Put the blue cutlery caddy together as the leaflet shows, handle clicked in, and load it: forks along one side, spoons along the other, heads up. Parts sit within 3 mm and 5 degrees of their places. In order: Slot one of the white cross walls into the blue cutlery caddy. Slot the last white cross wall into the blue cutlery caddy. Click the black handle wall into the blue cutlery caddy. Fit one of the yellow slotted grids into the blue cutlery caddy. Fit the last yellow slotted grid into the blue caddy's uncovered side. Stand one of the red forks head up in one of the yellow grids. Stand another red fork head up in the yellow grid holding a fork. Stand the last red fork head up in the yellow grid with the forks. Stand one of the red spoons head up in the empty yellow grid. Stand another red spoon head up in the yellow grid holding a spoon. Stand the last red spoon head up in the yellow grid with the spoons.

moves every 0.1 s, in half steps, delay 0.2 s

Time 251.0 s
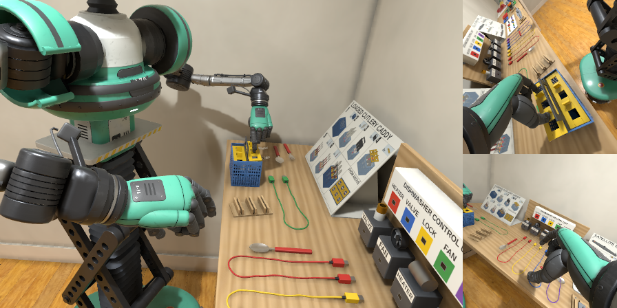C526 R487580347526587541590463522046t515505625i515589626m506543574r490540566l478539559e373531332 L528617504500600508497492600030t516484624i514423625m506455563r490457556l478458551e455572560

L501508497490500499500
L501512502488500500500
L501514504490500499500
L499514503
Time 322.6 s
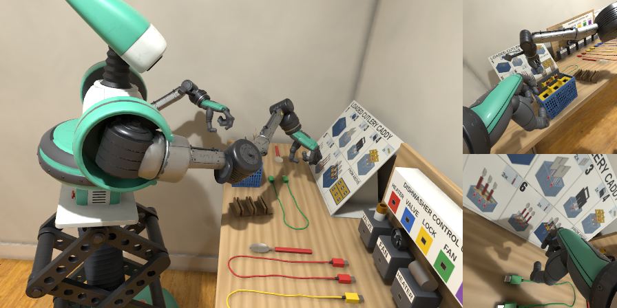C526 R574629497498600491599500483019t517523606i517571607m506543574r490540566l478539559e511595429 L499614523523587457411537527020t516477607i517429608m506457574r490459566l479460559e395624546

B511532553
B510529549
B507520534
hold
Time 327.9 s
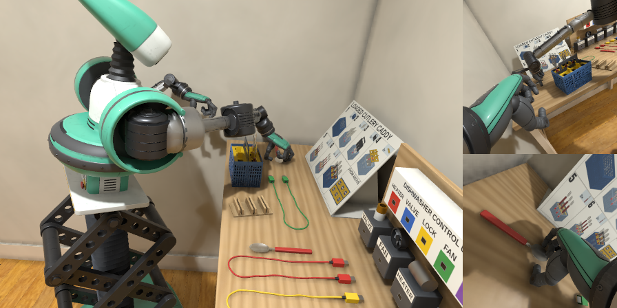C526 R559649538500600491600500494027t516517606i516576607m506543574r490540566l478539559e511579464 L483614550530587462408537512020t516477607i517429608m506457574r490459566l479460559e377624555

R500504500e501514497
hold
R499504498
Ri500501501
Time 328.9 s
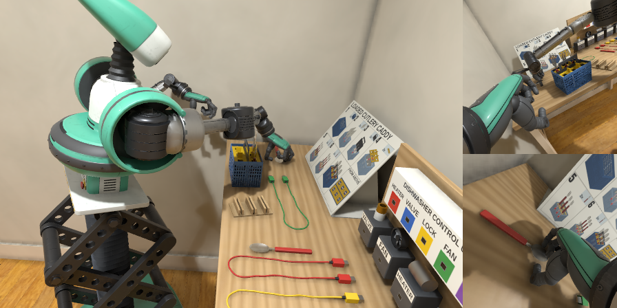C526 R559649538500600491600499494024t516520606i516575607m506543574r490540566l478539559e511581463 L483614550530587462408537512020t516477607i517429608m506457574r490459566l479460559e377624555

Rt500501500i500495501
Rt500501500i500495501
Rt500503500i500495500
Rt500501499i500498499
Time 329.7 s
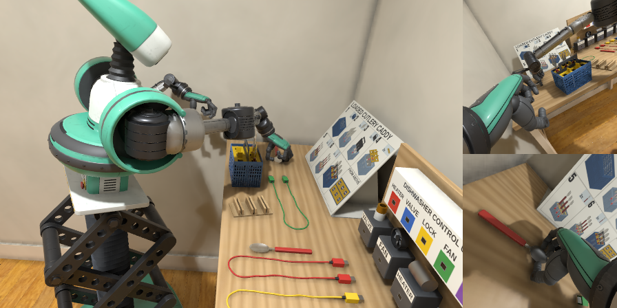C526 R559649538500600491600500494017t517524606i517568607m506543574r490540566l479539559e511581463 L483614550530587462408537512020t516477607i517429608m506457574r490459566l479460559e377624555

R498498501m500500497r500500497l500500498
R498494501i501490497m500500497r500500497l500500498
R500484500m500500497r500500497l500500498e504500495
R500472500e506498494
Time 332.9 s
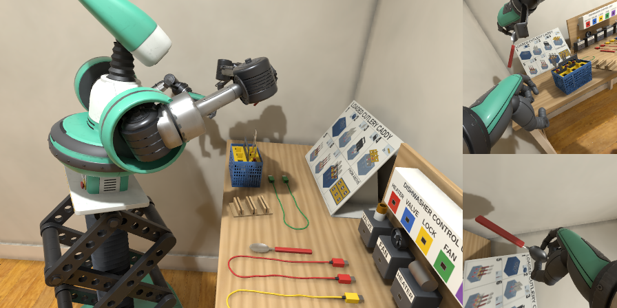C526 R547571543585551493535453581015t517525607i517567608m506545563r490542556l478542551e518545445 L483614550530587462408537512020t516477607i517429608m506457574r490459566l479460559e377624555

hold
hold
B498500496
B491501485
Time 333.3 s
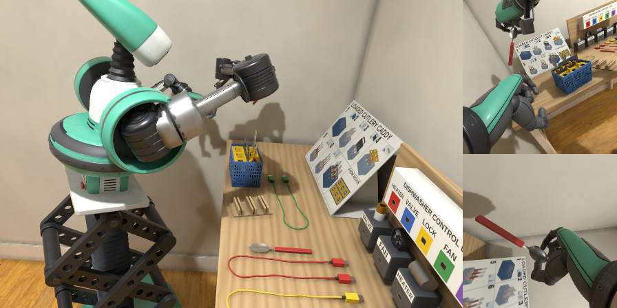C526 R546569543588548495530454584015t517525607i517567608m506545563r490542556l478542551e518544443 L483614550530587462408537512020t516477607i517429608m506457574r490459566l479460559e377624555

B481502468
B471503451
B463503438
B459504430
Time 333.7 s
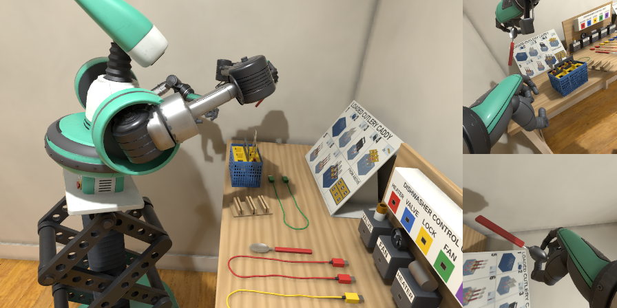C526 R548570534587548490535454582015t517525607i517567608m506545563r490542556l478542551e514544438 L485615545527587460409537517020t516477607i517429608m506457574r490459566l479460559e378624555

B457505427
Rt502510496r500501500 B458506429
B462505435
B469504446
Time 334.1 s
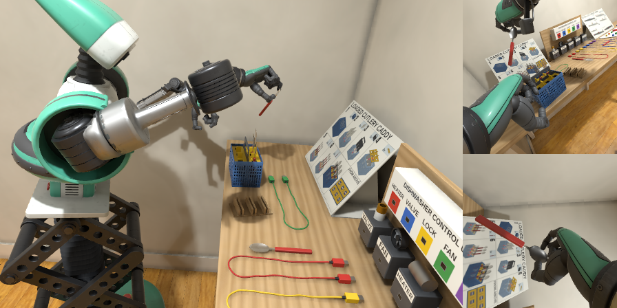C526 R544569500583548473550454573015t517525607i517567608m506545563r490542556l478542551e495544414 L485614523519587455414537535020t516477607i517429608m506457574r490459566l479460559e383624555

B477502460
B487501478
hold
hold
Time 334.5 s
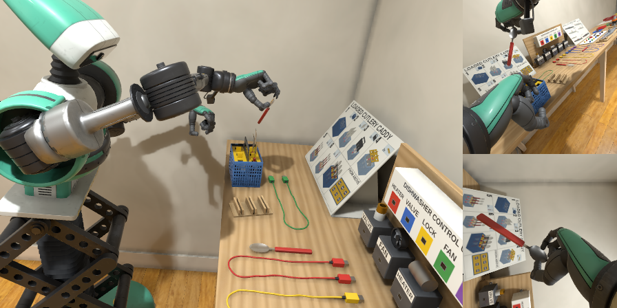C526 R538568478579548462560453565015t518526607i517567608m506545563r490543556l478542551e475544397 L482614509513587453420537547020t516477607i517429608m506457574r490459566l479460559e387624554

hold
hold
hold
R488488500494494494500
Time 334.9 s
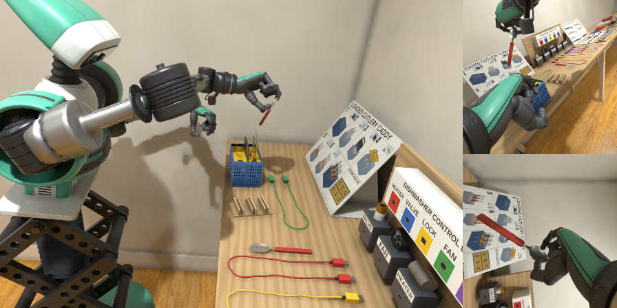C526 R539569478579548461560454565015t518526607i517567608m506545563r490543556l478542551e473544396 L483614509513587453420537547020t516477607i517429608m506457574r490459566l479460559e387624554

R483482504486486490500
R471478507475474480500
R459478510468464473500
R448492515463458469500
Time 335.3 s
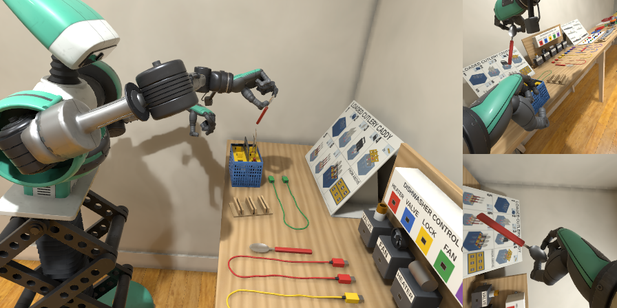C526 R536566478583542464554455572015t518526607i517567608m506545563r490543556l478542551e473542395 L483614509513587453420537547020t516477607i517429608m506457574r490459566l479460559e387624554

R444512517462456467500e486478468
R445540522461458466500
R446558523461458466500
R450570526464462471500
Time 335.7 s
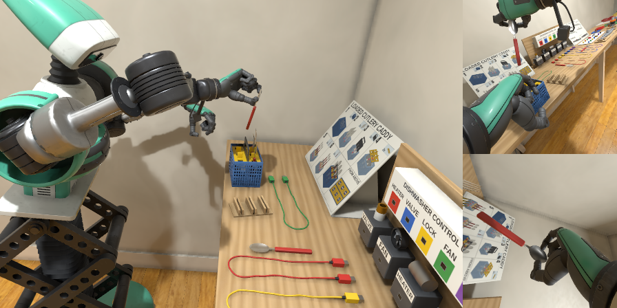C526 R526565482598514483520469593015t518526607i517567608m506545563r490543556l478542551e470538388 L482614508513587453420537547020t516477607i517429608m506457574r490459566l479460559e387624554

R458570523469466475500
R470554517478476481500e505510508
R483534511485484488500e501502509
R492514505
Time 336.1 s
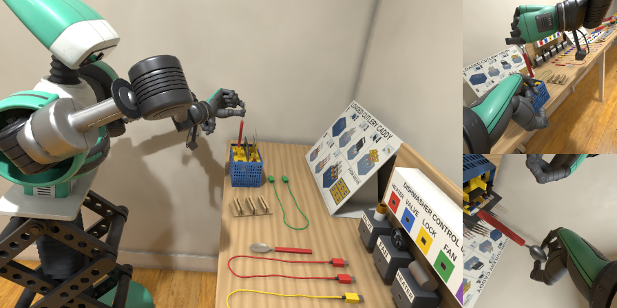C526 R517578488599492508491491599015t518526606i517567608m506545563r490543556l478542551e471540386 L483614509513587453420537547020t516477607i517429608m506457574r490459566l479460559e387624554

R497504502
R500500500500500500500
hold
R500500500
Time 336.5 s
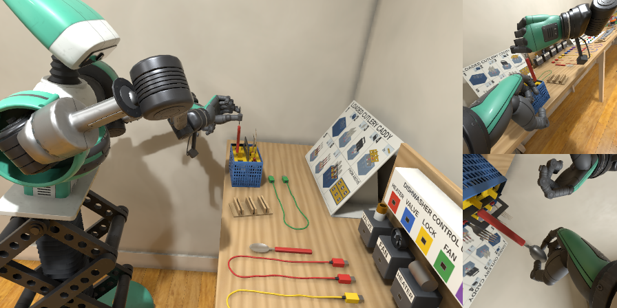C526 R515581489599489513486496599015t518526606i517567608m506545563r490543556l478542551e472540387 L483614509513587453420537547020t516477607i517429608m506457574r490459566l479460559e387624554

R500500500
R510508501498502497500t500508497i501491496
R520518501497504495500i501492497
R518526502497504495500t500507498
R508526502t500506498i501493497
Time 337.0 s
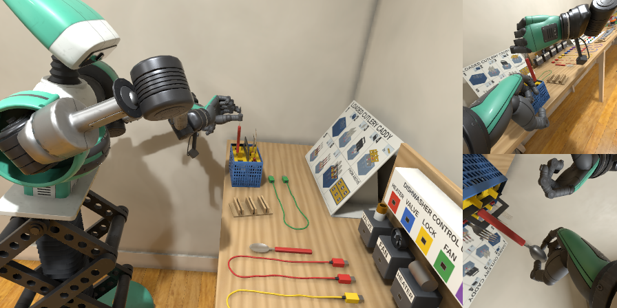C526 R516581489598488513487496599015t518526607i517567608m506545563r490543556l478542551e472540388 L483614508513587453420537547020t516477607i517429608m506457574r490459566l479460559e387624554

R503516501
hold
hold
hold
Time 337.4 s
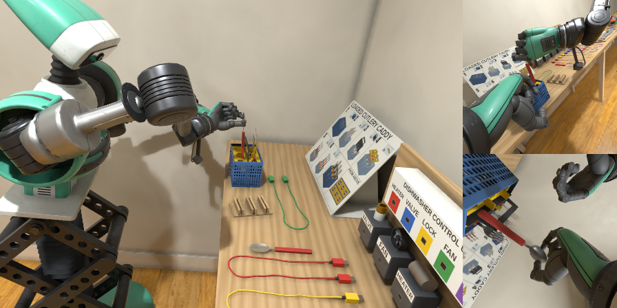C526 R518586490598486511488498599016t518525607i517567608m506545563r490543556l478542551e474544390 L483614509513587453420537547020t516477607i517429608m506457574r490459566l479460559e387624554

R498500501
R498504501499500498500t499505498e504510502
R497512502e509522496
R497518499e511528498
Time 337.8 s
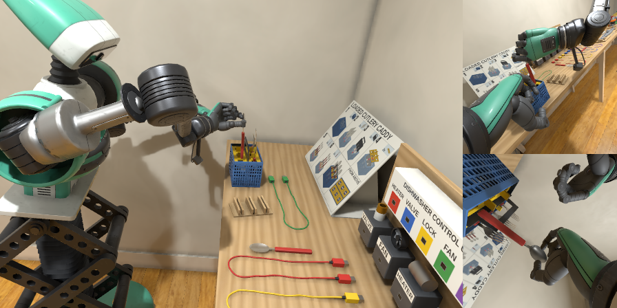C526 R518586490598486511488498599016t518525607i517567608m506545563r490543556l478542551e474544390 L483614509513587453420537547020t516477607i517429608m506457574r490459566l479460559e387624554

R499526498e510528501
R502532499
R500542500e514540503 Le502500499
R500552500e516558499
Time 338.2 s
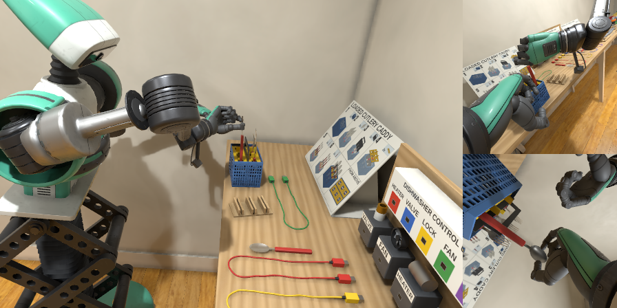C526 R518590490598486511488499599016t517525607i517567608m506545563r490543556l478542551e475549390 L483614508513587453420537547020t516477607i517429608m506457574r490459566l479460559e387624554

R500558500e514556500
R500558500e512558500
R500552500e509558496
R500542500e506546498
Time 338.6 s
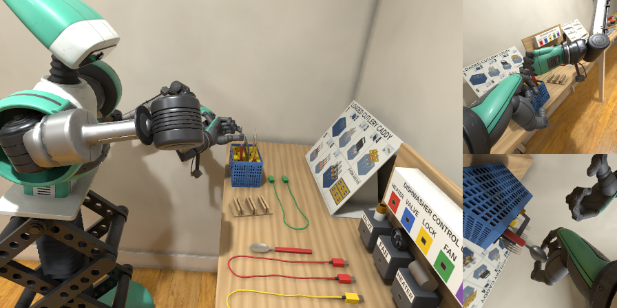C526 R518600490598486511489499599016t517525607i517567608m506545563r490543556l478542551e478558390 L483614509513587453420537547020t516477607i517429608m506457574r490459566l479460559e387624554

R499528498
R499514498
R500508500
hold
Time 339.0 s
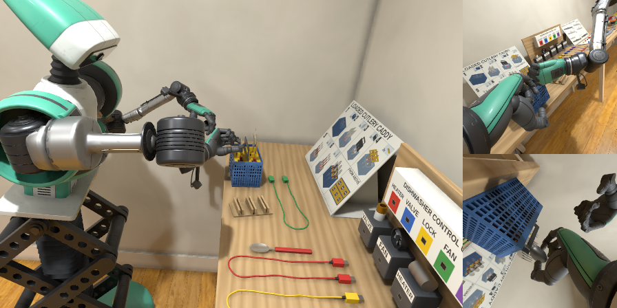C526 R518609490598485511489499599016t517525607i517567608m506545563r490543556l478542551e480567390 L483614509513587453420537547020t516477607i517429608m506457574r490459566l479460559e387624554

hold
hold
Rt500503499i500497499
Rt501500500i500499500
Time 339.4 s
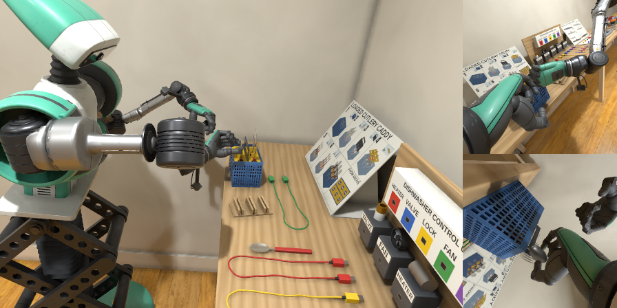C526 R518610490598485511488499599016t517525607i517567608m506545563r490543556l478542551e480568391 L483614509513587453420537547020t516477607i517429608m506457574r490459566l479460559e387624554

Rt500499500i500501500
Rt500498500i500501500
Rt499497500i500502500
Rt499497500i500502500
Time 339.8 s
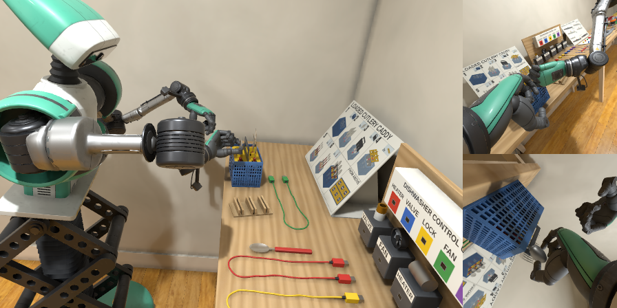C526 R518610490598486511488499599018t517524607i517569608m506545563r490543556l478542551e480568391 L483614509513587453420537547020t516477607i517429608m506457574r490459566l479460559e387624554

Rt499494499i499506499m500499504r500498503l500499503
Rt499496499m500498507r500497504
Rm500499508r500498506l501498506
Ri500501500m500500507r500500504l500499504
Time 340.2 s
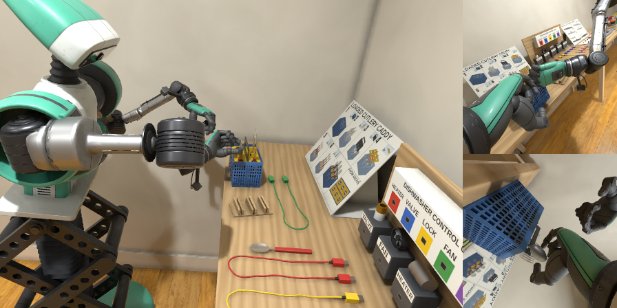C526 R518610490598485511488499599024t516519607i516573608m506544565r490542558l478541552e480568391 L483614509513587453420537547020t516477607i517429608m506457574r490459566l479460559e387624554

R497500499m500500505r500500503l500500503
R492500498r500500502l500500502
R484498498r500500502
R476496496r500500502
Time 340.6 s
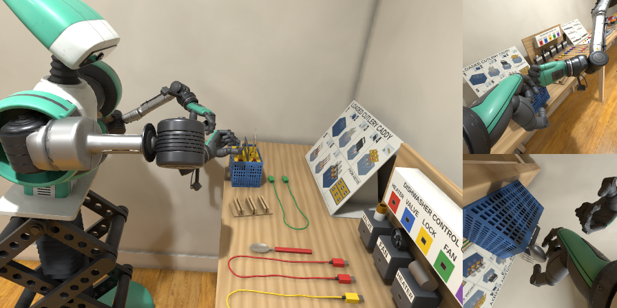C526 R518610490598485511488499599026t516518606i516575607m506544573r490541563l478540557e480568391 L483614509513587453420537547020t516477607i517429608m506457574r490459566l479460559e387624554

R473482496500502500500r500500502l501500501
R475462495501502502500
R485442488508504509500e496466479
R496428476516510518500l500499501e494464468
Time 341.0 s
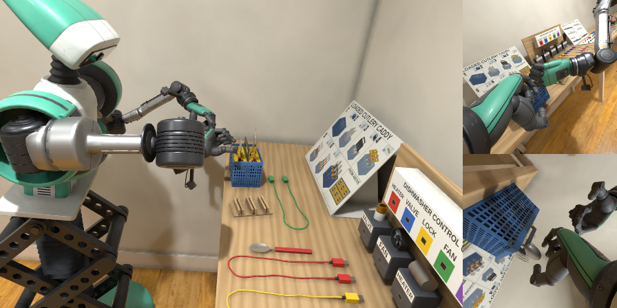C526 R513608489598486511489499599026t516518606i516575607m506543574r490540565l479540559e480568390 L483614509513587453420537547020t516477607i517429608m506457574r490459566l479460559e387624554

R509424458525516527500e491472453
R516432444533520533500e490486444
R522446431540524536500e489498436
R525462424543528534500e490510440
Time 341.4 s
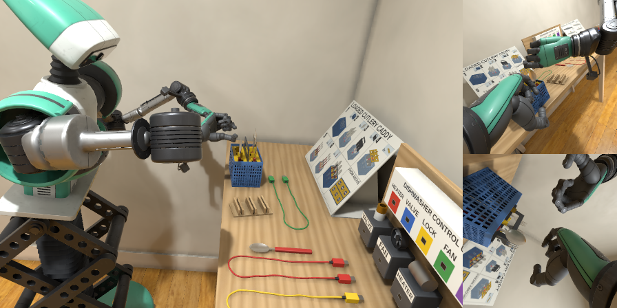C526 R513594483600499502498485599026t516518606i516575607m506543574r490540566l479539560e478562383 L483614509513587453420537547020t516477607i517429608m506457574r490459566l479460559e387624554

R528474418544530531500e487520444
R528488415545532528500e487522447
R529496412546534527500e485526448
R528506410548534526500e483532449
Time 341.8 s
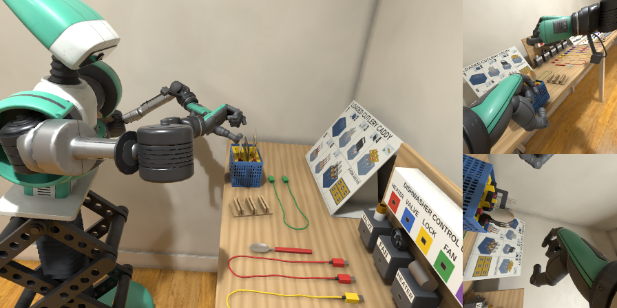C526 R518588467596525487523458588026t516518606i516575607m506543574r490540566l479539560e476563371 L483614509513587453420537547020t516477607i517429608m506457574r490459566l479460559e387624554

R526512412547536524500e483530456
R525518414546538520500e485530462
R526522419545540518500e486528468
R522528421545540518500e486530475
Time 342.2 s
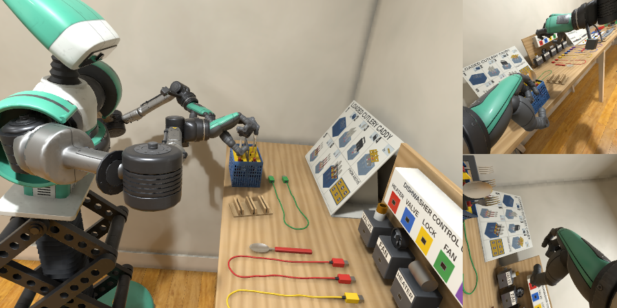C526 R523590448585548477551439561026t516518606i516575607m506543574r490540566l479539560e472569360 L483614508513587453420537547020t516477607i517429608m506457574r490459566l479460559e387624554

R522528424544540517500e486528478
R520532428543542515500e488528482
R519536430544542512500e490528488
R515540435543544510500
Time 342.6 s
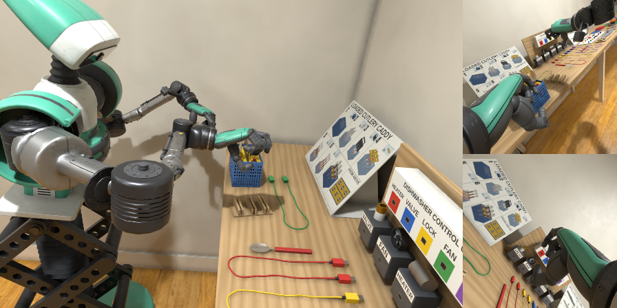C526 R528597432571566474571433523026t516518606i516575607m506543574r490540566l479539560e469575354 L483614509513587453420537547020t516477607i517429608m506457574r490459566l479460559e387624554

R515540438543546510500
R513542444543548510500
R511544447543548510500
R507546452540548510500e499526506
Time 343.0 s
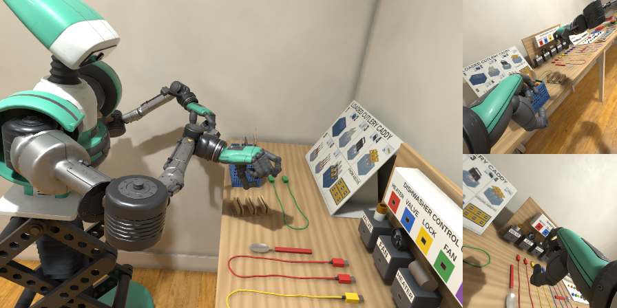C526 R530605419557579477576439479026t516518606i516575607m506543574r490540566l479539560e467581351 L483614509513587453420537547020t516477607i517429608m506457574r490459566l479460559e387624554

R504546459539550508500e501524509
R503546465536550508500
R500546471535550506500
R496546476535550506500e509500513
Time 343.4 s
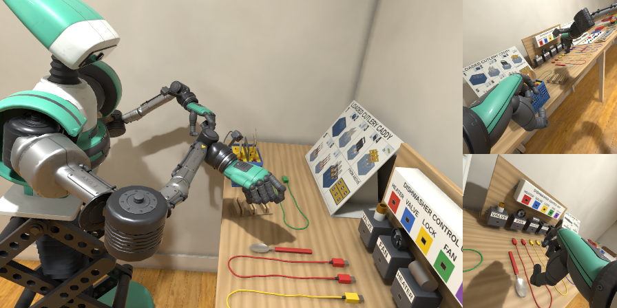C526 R531615410545588484565456438026t516518606i516575607m506543574r490540566l479539560e467586352 L483614508513587453420537547020t516477607i517429608m506457574r490459566l479460559e387624554

R495546484535552506500e516468513
R494544487534554504500e518462517
R490544495532552505500e516478521
R487544502530552506500e513490520
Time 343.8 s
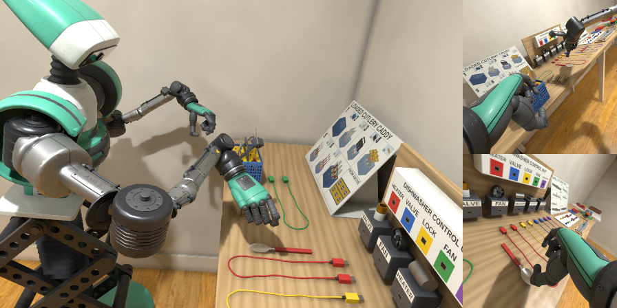C526 R530625405536593492539477411026t516518606i516575607m506543574r490540566l479539560e468587355 L483614508513587453420537547020t516477607i517429608m506457574r490459566l479460559e387624554

R487536506527544504500e509500518
R490526507518532502500e506506513
R493516504511520502500e503506508
hold
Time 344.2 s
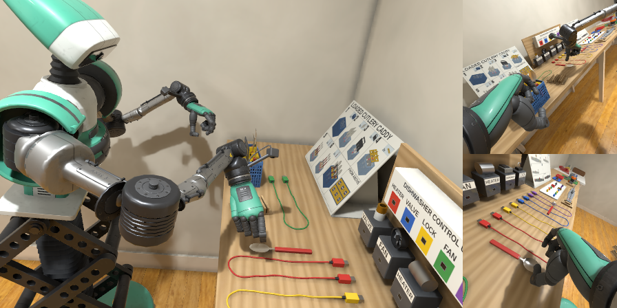C526 R528634406532595499507497400026t516518606i516575607m506543574r490540566l479539560e471585358 L483614509513587453420537547020t516477607i517429608m506457574r490459566l479460559e387624554

R500500500
hold
hold
R501510502500502500500i500501500
R502522506
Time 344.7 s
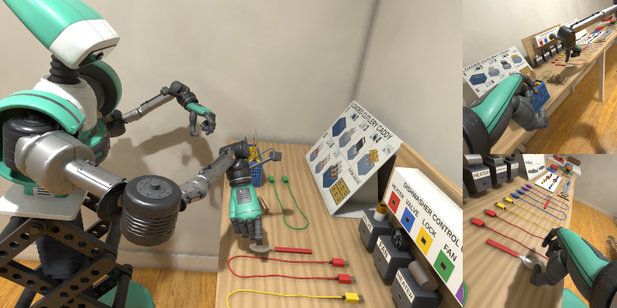C526 R527635406531595500501500400026t516518606i516575607m506543574r490540566l479539560e471585359 L483614508513587453420537547020t516477607i517429608m506457574r490459566l479460559e387624554

R504536509500504500500
R504542509500504500500
R502542506
R501534502
